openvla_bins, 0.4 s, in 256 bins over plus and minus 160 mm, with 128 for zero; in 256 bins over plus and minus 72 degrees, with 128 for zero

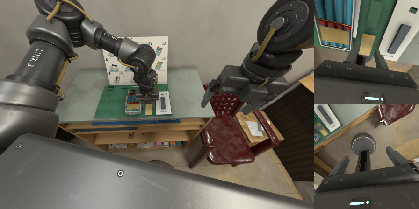R 203 6 314, 0 58 81, 98 17 -12, 110. L -49 6 602, 0 58 81, 100 -3 2, 47. Base. Camera 1431, 0 -58 -81

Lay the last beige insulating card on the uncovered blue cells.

128 128 128 128 128 128 255 128 137 139 128 128 128 108 128 128 128
